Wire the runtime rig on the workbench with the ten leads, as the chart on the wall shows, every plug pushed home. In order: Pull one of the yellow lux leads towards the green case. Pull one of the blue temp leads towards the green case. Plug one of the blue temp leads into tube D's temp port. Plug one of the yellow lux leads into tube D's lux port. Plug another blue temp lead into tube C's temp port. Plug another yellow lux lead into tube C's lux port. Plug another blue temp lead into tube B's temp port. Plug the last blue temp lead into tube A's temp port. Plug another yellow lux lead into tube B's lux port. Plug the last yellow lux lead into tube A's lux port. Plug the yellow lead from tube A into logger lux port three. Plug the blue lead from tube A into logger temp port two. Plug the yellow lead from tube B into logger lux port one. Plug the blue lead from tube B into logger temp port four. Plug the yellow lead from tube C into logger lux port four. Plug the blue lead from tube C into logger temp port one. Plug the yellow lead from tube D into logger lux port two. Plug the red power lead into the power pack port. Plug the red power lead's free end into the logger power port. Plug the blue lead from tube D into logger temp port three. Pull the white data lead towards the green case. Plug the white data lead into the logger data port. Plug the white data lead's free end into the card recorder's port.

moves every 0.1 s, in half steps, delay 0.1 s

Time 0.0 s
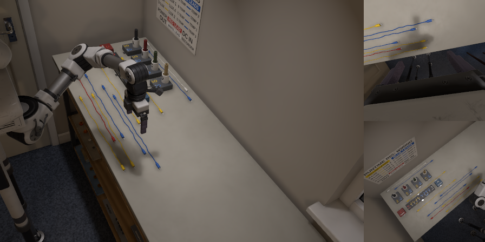C544 R479734483500600500551500414110e419705544

hold
R500494500
R500480500e500482500
R500464500e500464500
R500452500e500454498
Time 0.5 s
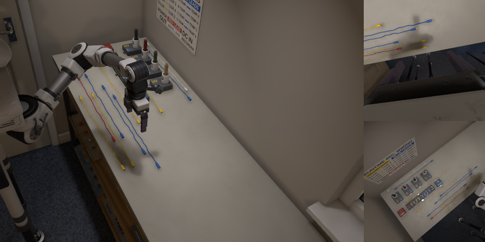C544 R479730483500600500551500414110e419703544

R500454500e500458498
R500458500e500460500
R500462500e500460502
R500472500e501464504
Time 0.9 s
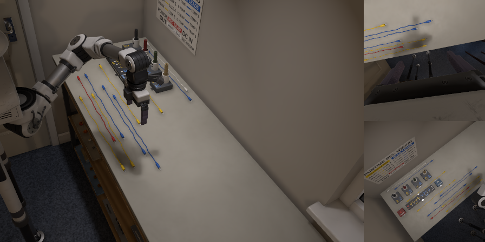C544 R479720483500600500551500414110e419694544

R500488500
R500498500
hold
hold
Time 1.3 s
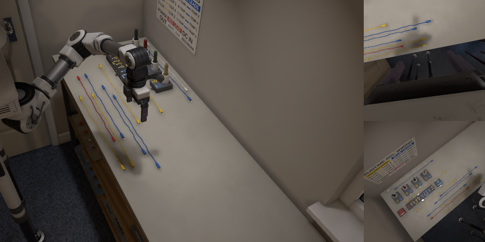C544 R479718483500600500551500414110e419689544

hold
hold
B504505500
B512514500
B520523500
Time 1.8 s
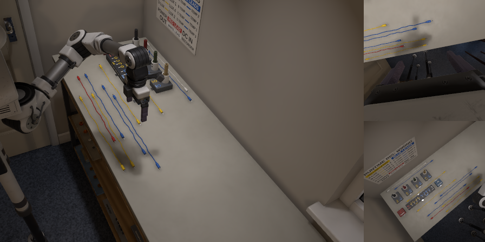C544 R479718483500600500551500414110e419689545

B525530500
B528534501
B528534501
B526531500
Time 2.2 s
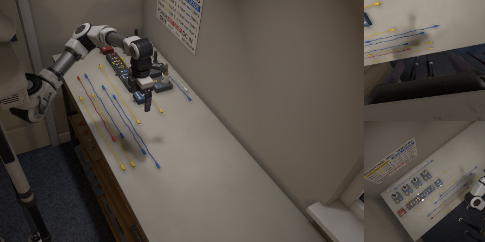C544 R481718499500600500551500414110e421689561

B521525500
B514517500
B506507500
hold
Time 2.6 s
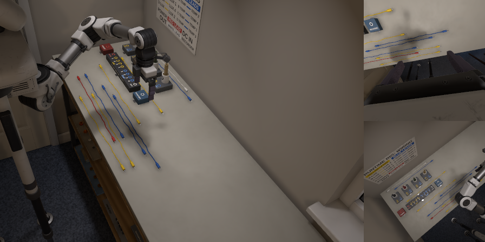C544 R483718514500600499552500414110e424689575

hold
hold
hold
hold
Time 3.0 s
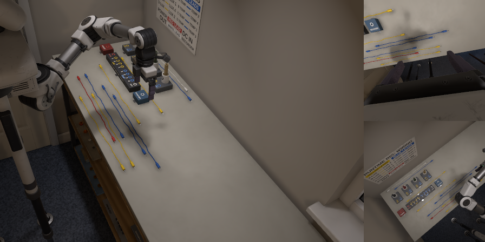C544 R483718514500600500551500414110e424689575

hold
hold
R500500498
R499502494496498501500
R498504484492498501500e496500503
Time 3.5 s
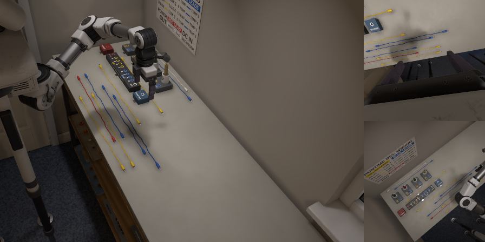C544 R483718514500600499552500414110e424689575

R494504477488496500500e494496501
R491504469486494500500e492496503
R490504461480492503500e492498503
R489504453476490504500e490498503
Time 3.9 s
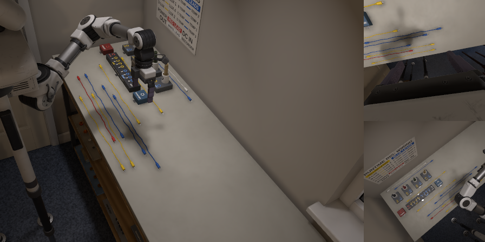C544 R482719508499599490555492417110e423689576

R488504445473488506500e489498506
R484500438467484507500e487496506
R481494432463482510500e485498508
R481488428459478512500e483498509
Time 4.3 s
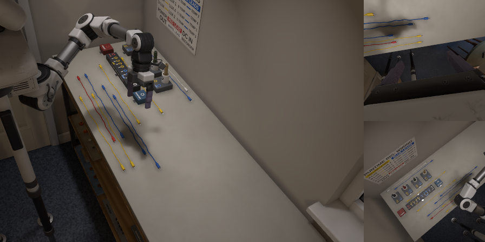C544 R479719495497595468564477427110e420688577

R480480424456474517500e483496507
R482472422455470521500e481496507
R486464421451466526500e481498509
R490456425450460530500e479498509
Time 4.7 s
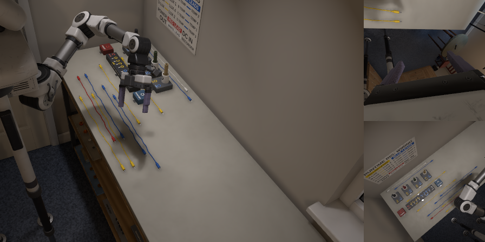C544 R475714479494579439581468451110e417687578

R498450432449456536500e475496510
R509444440446452541500e475498510
R523440452444448545500e475498510
R535440466445446549500e473496508
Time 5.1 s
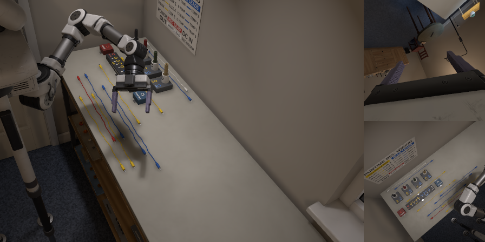C544 R475703465502549413598482492110e412686580

R548444483446442555500e473496508
R561456501446438559500e473498508
R567474516447436563500e471494507
R567500530451434566500e470488503
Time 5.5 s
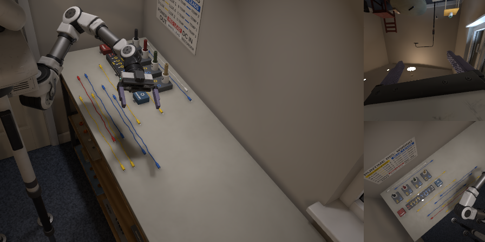C544 R486693462529519406590529534110e406684581

R561532541456432569500e471482498
R553560555460430571500
R545586572465426572500
R532600590469422572500
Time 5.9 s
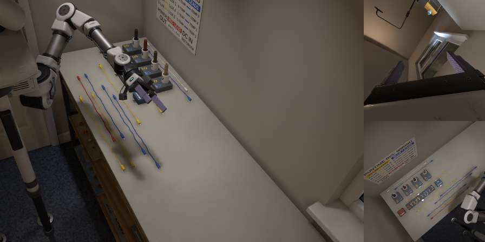C544 R499701472565517426537578550110e400680581

R526574617465416562500e459480496
R530492655456410541500e443500511
R523414687449408524500e422514520
R498388697448414516500e412520520
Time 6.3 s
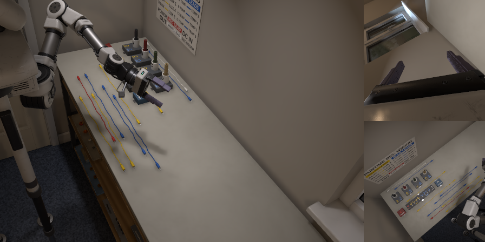C544 R506708501589532468475594524110e391678581

R466400685452424515500e411524516
R439418667456434517500e415526511
R418446648453440521500e418526507
R422520637440438531500e440530507
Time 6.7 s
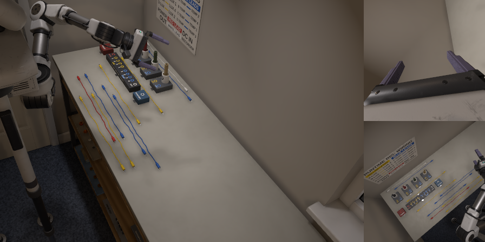C544 R497689539591540506463589473110e372683585

R451612615432438543500e480534513
R475664587434442547500
R477672562443446547500
R467658548452448544500
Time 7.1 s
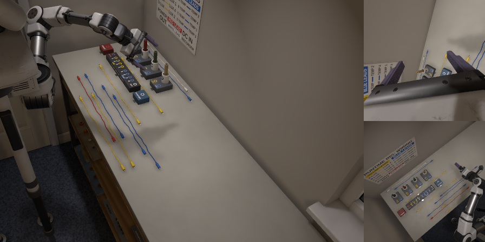C544 R486714561568572515464550421110e365690588

R457644535460450543500
R453632525466452542500
R452616517472456539500
R451600510477462536500
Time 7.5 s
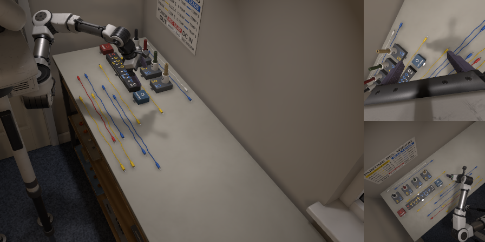C544 R477744568536593510487516402110e370696591

R452586505481466531500
R456574505486470528500
R460560502490474526500
R465548499493480521500
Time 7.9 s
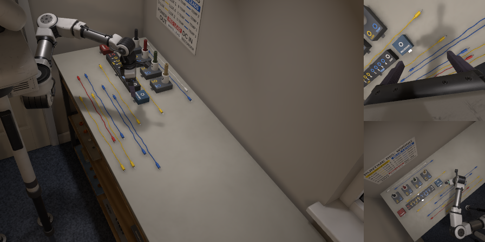C544 R467762569512599503510502401110e372701593

R473536498494484515500
R480524499496488511500
R488514500497494509500
R496506501
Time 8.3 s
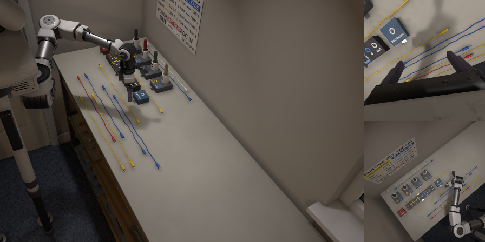C544 R461770569501600500521500402110e374703593

hold
hold
R519506505500510500460
R538512508500524500460
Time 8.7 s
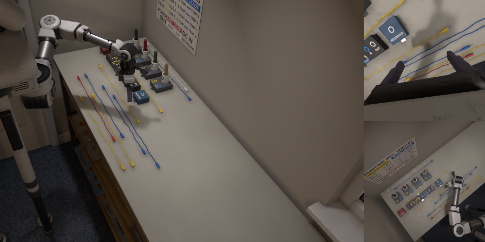C544 R462770570500600500520500402110e374703593

R544512507500532500460
R544510507500536500460
R542508508502536498460
R539508506502536498460
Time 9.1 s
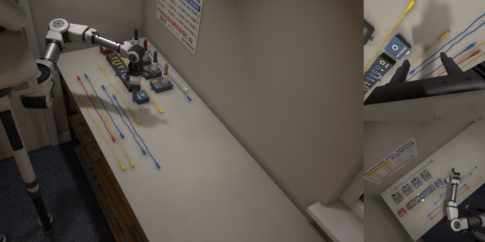C544 R471773571500600500496500400072e383707594

R537508504500536500460e536508498
R535508505500538500460
R535508505502538500474
R535508505502536500500
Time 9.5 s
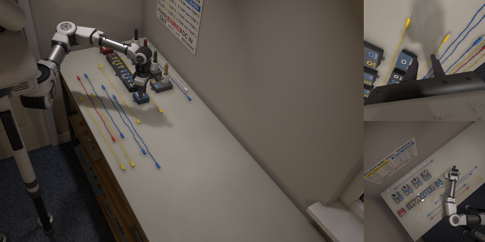C544 R479774572500600500468500405026e390710594

R535508503500536500500
R535508503500536500500
R535508503500536498500e532508495
R537510502500538498500e533504493
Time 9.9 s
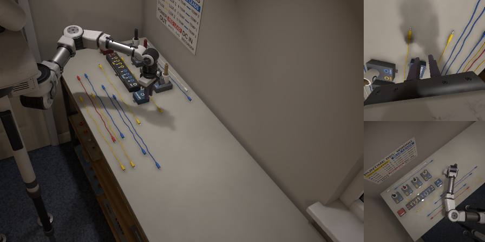C544 R487776573500600500443500418021e398713594

R539512504500538500500
R539514504502536500500
R543518502502536500500
R543524502500534500500
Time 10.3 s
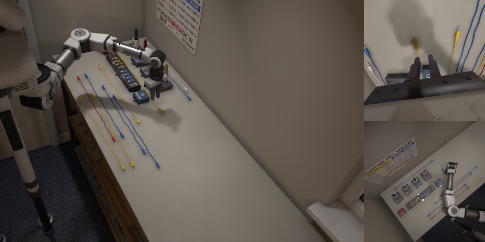C544 R495779574500600500423500437021e405715592

R539534502500526498500
R529540502500516498500
R516526502502508500500
hold
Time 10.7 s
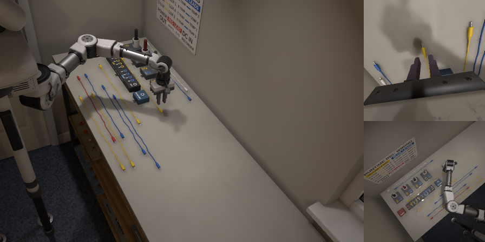C544 R503786574500600500413500451021e413721590

hold
hold
R500528500e502506500
R500556498e502522500
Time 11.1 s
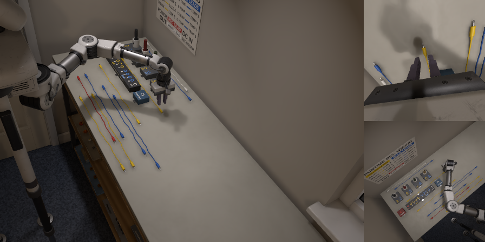C544 R503787574500600501413500451021e414721590

R500560498e500528502
R500548500e499524504
R500532500
R500522500
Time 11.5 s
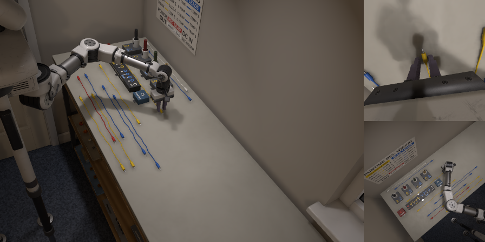C544 R503799574500600501413500451021e414726590

R502508500
hold
hold
hold
R500500502500500500479
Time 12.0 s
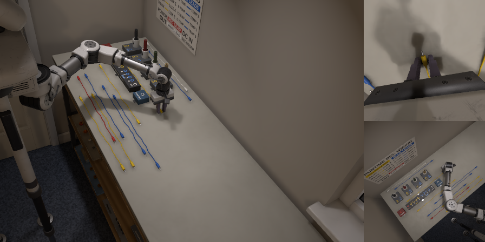C544 R503801574500600501413500451021e415728590

hold
hold
hold
hold
hold
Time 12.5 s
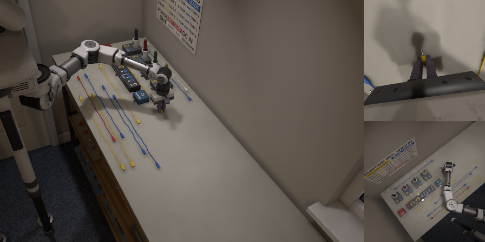C544 R503801574500600501413500451011e415728590

hold
hold
R504486489
R512474476
R527470451
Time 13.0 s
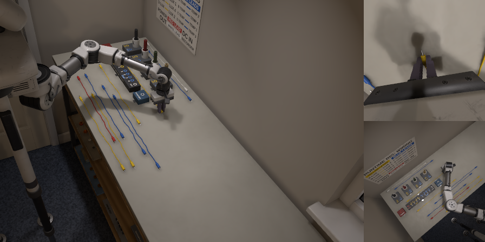C544 R503800573500600501413500451010e415727590

R540476429498502500500e549490476
R549486413498506500500e558492469
R552494405500510500500e563496462
R547500400500512500500e564502458
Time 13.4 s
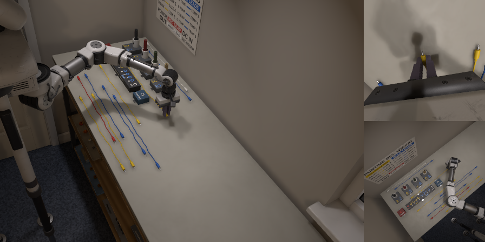C544 R511794559500600500412500453010e425725585

R541500399500512498500e562500456
R533498396500514498500
R526500393500516500500
R522500393500516500500e551500452
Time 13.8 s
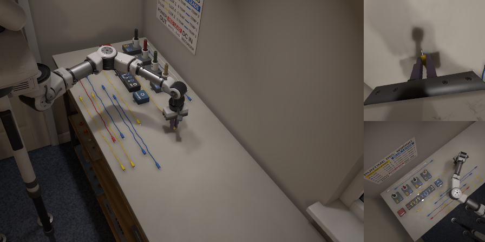C544 R520794537500600500408500462010e438725575

R518500392500514500500e549500450
R512500391500516500500
R510500391500516500500
R508502392500516500500
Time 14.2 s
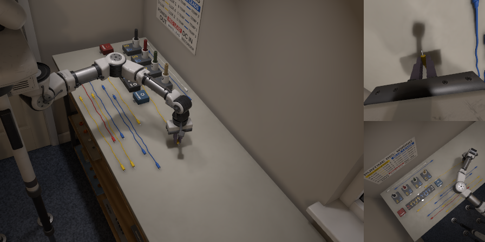C544 R524794513500600500404500473010e449726564

R505500390500516498500
R503500390500514498500e541494437
R503502390498514500500e538492431
R503506390498512500500e539500427
